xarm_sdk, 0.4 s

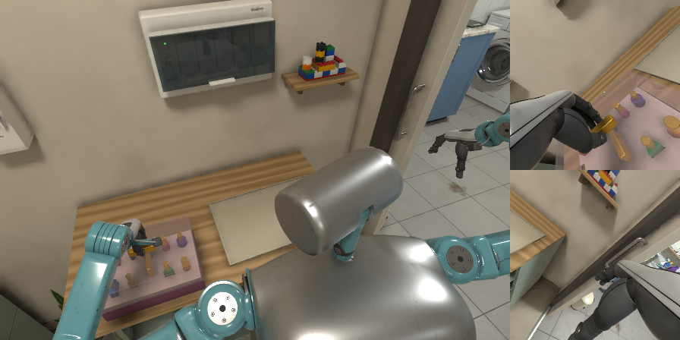R 398 -463 255, 0 0 -100, 100 0 0, 96, tips 15 -12 123, 21 106 124, 4 106 125. L 358 452 150, 2 0 -100, -99 -15 -2, 11, tips 15 -34 124, 24 -60 125, 6 -60 124. Base. Camera -146 208 826, 74 -12 -66, -19 -98 -3
right.set_servo_cartesian([398.0, -463.2, 255.5, 179.9, 0.0, 90.0])
right.set_gripper_position(850)
right.move_thumb(15.1, -11.9, 123.1)
right.move_index(21.2, 105.6, 124.2)
right.move_middle(4.0, 106.2, 125.3)
left.set_servo_cartesian([358.0, 452.4, 150.2, -179.0, 0.0, -81.2])
left.set_gripper_position(96)
left.move_thumb(15.1, -34.2, 123.8)
left.move_index(23.5, -60.0, 124.7)
left.move_middle(6.1, -60.2, 124.1)
base.move(0.0, 0.0, 0.0)

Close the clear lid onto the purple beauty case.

right.set_servo_cartesian([397.8, -463.0, 255.5, 179.9, 0.0, 90.0])
left.set_servo_cartesian([358.2, 452.3, 139.1, -178.7, 0.0, -81.2])
left.set_gripper_position(0)
left.move_thumb(16.9, -50.4, 118.4)
left.move_index(22.6, -51.5, 121.8)
left.move_middle(5.7, -52.6, 120.6)
base.move(-0.1, 0.2, 0.0)
